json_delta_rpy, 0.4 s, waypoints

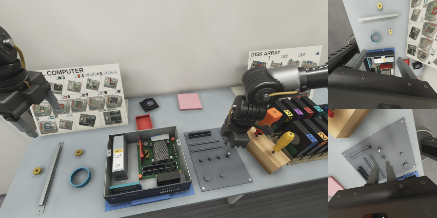R 438 -267 101, 0 0 -100, -99 11 0, 20. L 430 311 307, 0 0 -100, 97 -23 0, 87. Base. Head -3 47. Camera 130 -4 649, 68 -3 -73, -5 -100 0

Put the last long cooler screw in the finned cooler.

{"right": {"position": {"x": 2.0, "y": -27.5, "z": -41.4}, "rotation": {"roll": -0.2, "pitch": 0.1, "yaw": -1.8}}, "left": {"position": {"x": 0.1, "y": 0.3, "z": -0.2}}, "base": {"forward": 0.1, "left": 0.0, "turn_left": 0.0}, "head": {"pan": 0.2, "tilt": 0.1}}
